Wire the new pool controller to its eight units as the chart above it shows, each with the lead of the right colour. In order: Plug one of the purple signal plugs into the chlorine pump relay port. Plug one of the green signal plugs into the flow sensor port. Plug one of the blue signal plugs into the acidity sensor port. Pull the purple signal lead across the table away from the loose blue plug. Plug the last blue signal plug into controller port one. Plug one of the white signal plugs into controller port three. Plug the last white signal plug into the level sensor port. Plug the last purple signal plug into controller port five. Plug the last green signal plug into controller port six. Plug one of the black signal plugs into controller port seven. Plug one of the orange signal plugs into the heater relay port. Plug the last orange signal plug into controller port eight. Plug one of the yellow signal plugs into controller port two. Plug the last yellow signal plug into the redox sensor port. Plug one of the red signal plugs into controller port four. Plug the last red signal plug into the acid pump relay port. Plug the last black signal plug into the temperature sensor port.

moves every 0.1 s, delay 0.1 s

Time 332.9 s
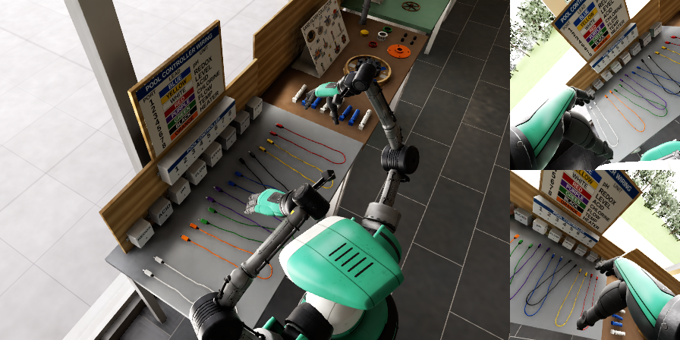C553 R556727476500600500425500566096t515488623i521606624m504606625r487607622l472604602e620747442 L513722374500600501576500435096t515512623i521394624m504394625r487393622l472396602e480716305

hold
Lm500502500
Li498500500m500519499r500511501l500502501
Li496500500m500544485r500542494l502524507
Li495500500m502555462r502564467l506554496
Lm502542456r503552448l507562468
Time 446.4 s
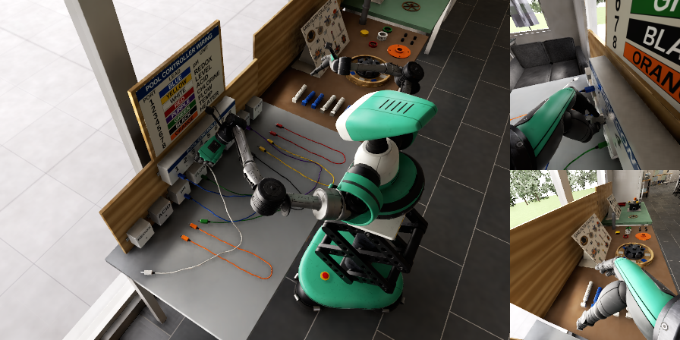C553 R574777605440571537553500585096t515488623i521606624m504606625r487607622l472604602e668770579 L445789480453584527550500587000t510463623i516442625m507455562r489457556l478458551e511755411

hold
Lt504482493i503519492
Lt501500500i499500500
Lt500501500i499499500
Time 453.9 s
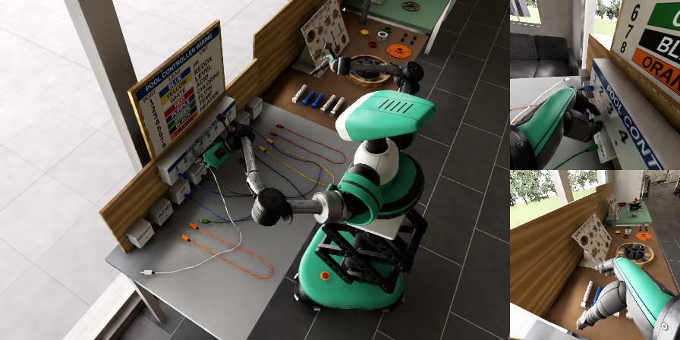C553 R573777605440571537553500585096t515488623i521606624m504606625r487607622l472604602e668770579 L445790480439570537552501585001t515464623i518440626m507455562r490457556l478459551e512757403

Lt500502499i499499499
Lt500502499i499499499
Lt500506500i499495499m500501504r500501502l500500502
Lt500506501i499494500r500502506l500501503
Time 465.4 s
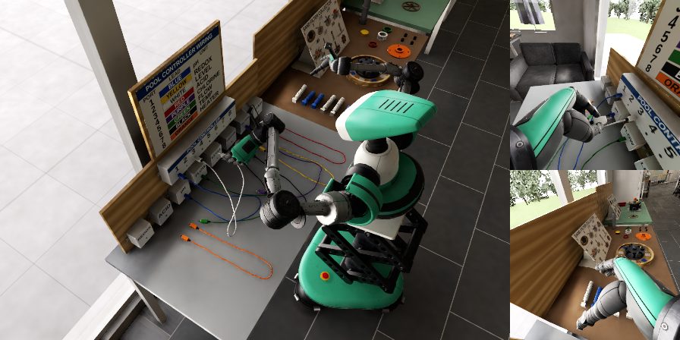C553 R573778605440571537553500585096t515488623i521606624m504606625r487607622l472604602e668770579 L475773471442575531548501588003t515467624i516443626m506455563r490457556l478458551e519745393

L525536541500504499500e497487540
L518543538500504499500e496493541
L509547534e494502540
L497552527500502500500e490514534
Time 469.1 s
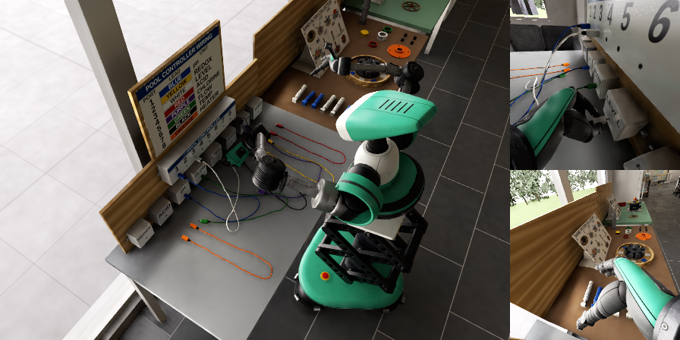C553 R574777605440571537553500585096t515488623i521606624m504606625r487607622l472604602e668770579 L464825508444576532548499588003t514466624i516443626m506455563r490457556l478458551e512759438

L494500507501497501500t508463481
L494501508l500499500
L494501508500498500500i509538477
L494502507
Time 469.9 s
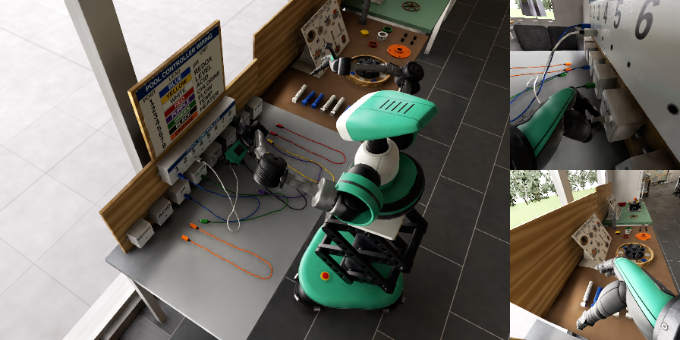C553 R574777605440571537553500585096t515488623i521606624m504606625r487607622l472604602e668770579 L462826510442576528543500590000t511463623i516442626m506455563r490457556l478458551e513761442

hold
hold
L498500503501502500500
L499500501501503500500
L499499500501505500500
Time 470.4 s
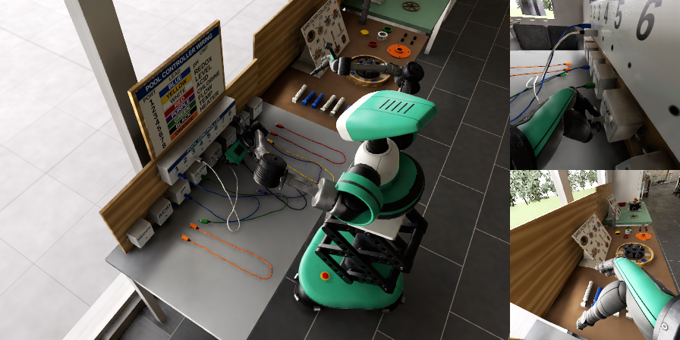C553 R574777605440571537553500585096t515488623i521606624m504606625r487607622l472604602e668770579 L462825510442576529544499590000t512463623i516442626m506455563r490457556l478458551e513761442

L499498499500506500500
L499498499500505500500
L500499499
hold
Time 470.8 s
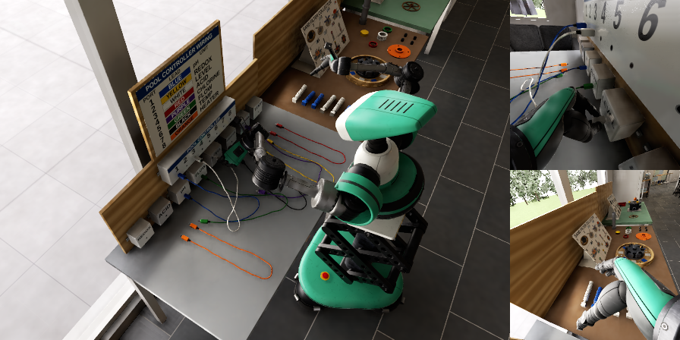C553 R573777605440571537553500585096t515488623i521606624m504606625r487607622l472604602e668770579 L462825510444576533550499587001t513464623i516442626m506455563r490457556l478458551e512760439

hold
Lt505472488i506531485
Lt502490497i502511496
Lt500501500i500499500
hold
L500499500t500501500i500498500
Lt500501500i499498500
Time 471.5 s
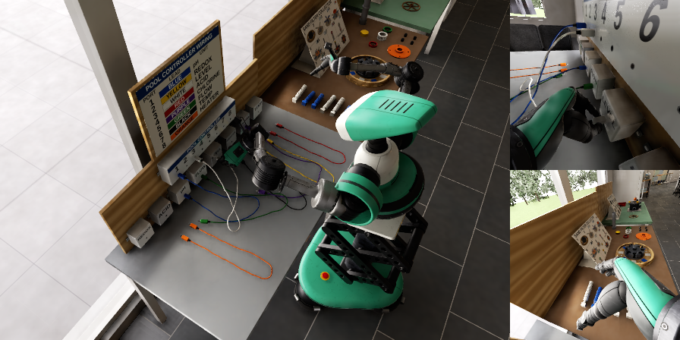C553 R573778605440571537553500585096t515488623i521606624m504606625r487607622l472604602e668770579 L462825510444576533550499587004t513466624i516440626m506455563r490457556l478458551e512760438

Lt501505499i499494499m500500502r500501501l500501501
L500500500t502508500i499493499m500499504r500500503
Lt502506500i500495499m500501505r500501504l501501503
Lt501502501i500498500m500502507r500501503l501502506
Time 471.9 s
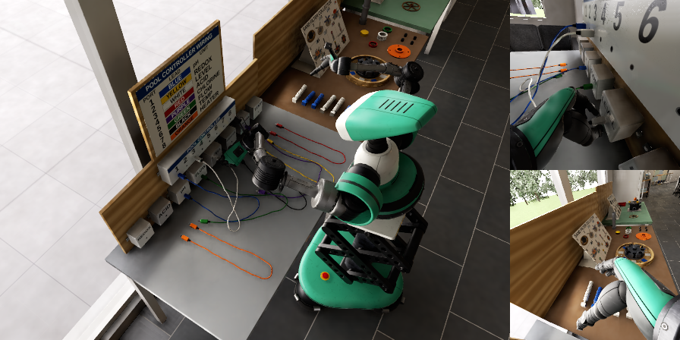C553 R573778605440571537553500585096t515488623i521606624m504606625r487607622l472604602e668770579 L462825510444576533550499587013t514472623i515434625m506454566r490457558l477459552e512760438

Lr500503504l501501504
L501499499t501499501m500501504r500502504
L503496498m500500502l500500502
L506492496m500500502r500500502
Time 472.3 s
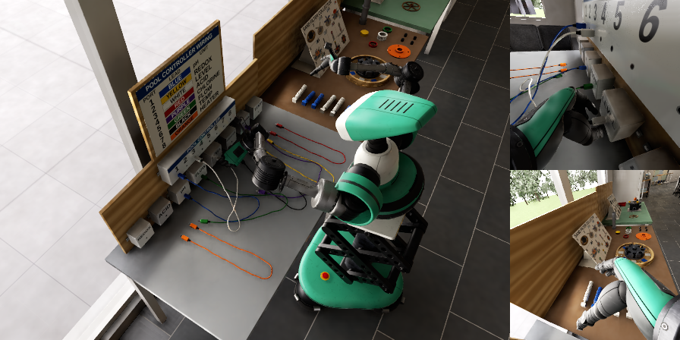C553 R573778605440571537553500585096t515488623i521606624m504606625r487607622l472604602e668770579 L463825509444576533550499587013t515473624i515433626m506457572r490460563l478460557e512760438

L512486493r500500502
L519481488r500500502l501500501
L526482483
L531488481
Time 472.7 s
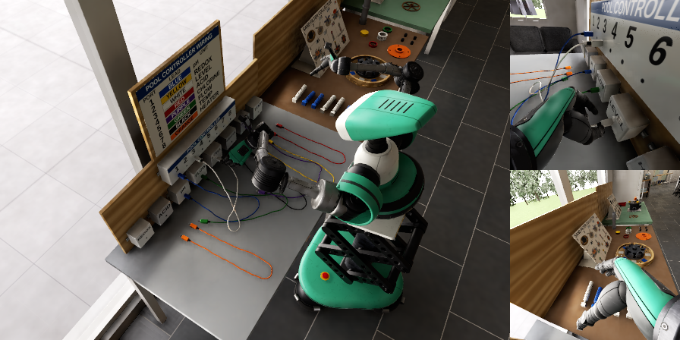C553 R573778605440571537553500585096t515488623i521606624m504606625r487607622l472604602e668770579 L469819506444576533550499587013t515473625i515433626m506457573r490460566l478460559e512756434

L527493484l500501501
L518496488
L509498494
L503499498
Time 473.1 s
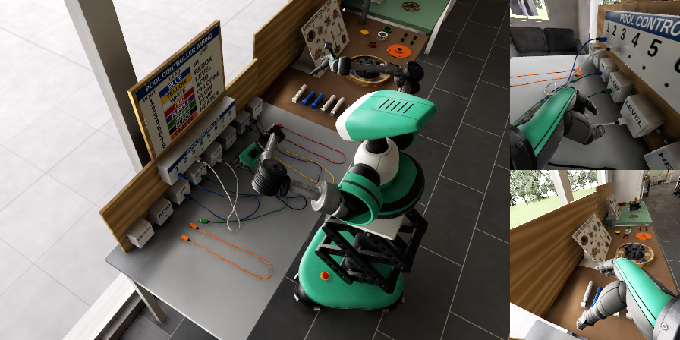C553 R573778605440571537553500585096t515488623i521606624m504606625r487607622l472604602e668770579 L479816500444576533550499587013t515473625i515433626m506457574r490460566l478461560e512752428

hold
hold
L507501496500499500500t500495500i500505500
L516503491500498500500t500494500
L527505484500496500500i501506500e501497498
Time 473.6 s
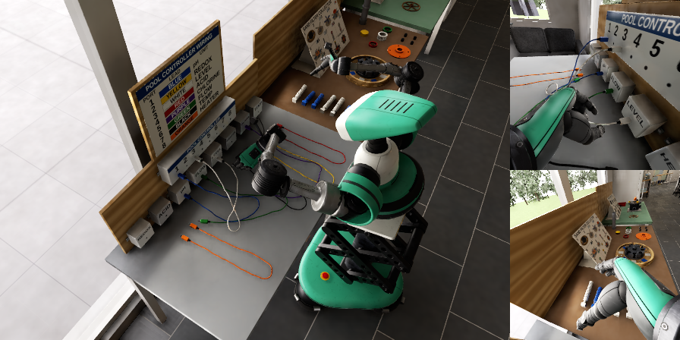C553 R573778605440571537553500585096t515488623i521606624m504606625r487607622l472604602e668770579 L480816499444576533550499587012t515472625i515434626m506457574r490460566l478461560e512752427

L535506479500495500500t500495500i501506500m500500501
L540508476500495500500t500495500i501506500e502495500
L541508475500494500500t500495500i500506500e508484508
L541508474499494500500t500495500i501506500e512477513
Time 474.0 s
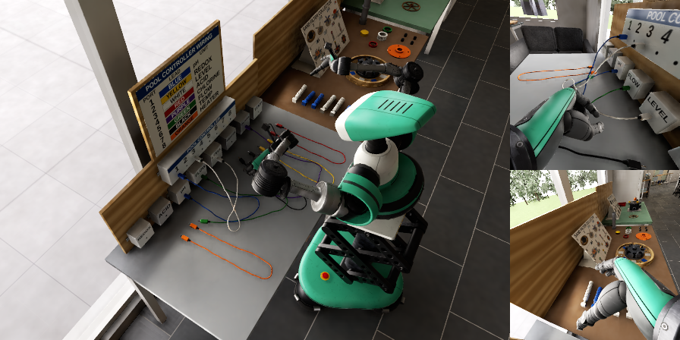C553 R573777605440571537553500585096t515488623i521606624m504606625r487607622l472604602e668771579 L494819491442576530544498590001t515465625i516441626m506457574r490460566l478461560e513751426

L540508475499494500500t500495500i501506500e513478515
L537507477499494500500e511484515
L533507480499494500500t501489496i502512496m500500499r500500499l501499499e511487517
L525508484t502476490i504524489m500500497r500500497l501500497e509492515
